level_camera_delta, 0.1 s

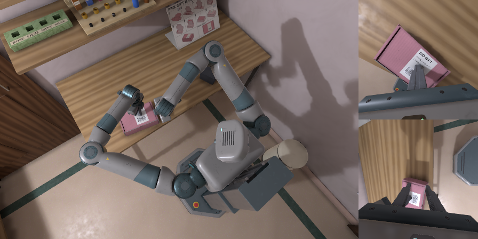R -99 1031 476, -16 92 35, 36 39 -85, 51. L -235 1123 500, -1 100 0, 28 0 96, 0. Base. Camera 1205, 1 92 38, 100 -1 0

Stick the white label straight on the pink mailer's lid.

R514493505495501497500 L500506499499500499500 B500500500
